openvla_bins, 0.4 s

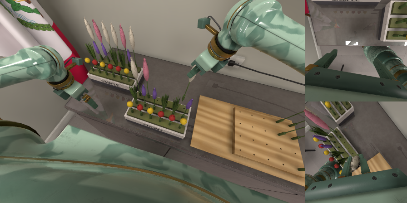R 148 -107 444, -24 26 94, 71 -61 35, 21. L -285 -10 507, 3 45 89, 85 46 -27, 110. Base. Camera 636, 0 -50 -86

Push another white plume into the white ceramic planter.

56 124 135 128 107 92 39 128 128 128 128 128 128 255 128 128 128
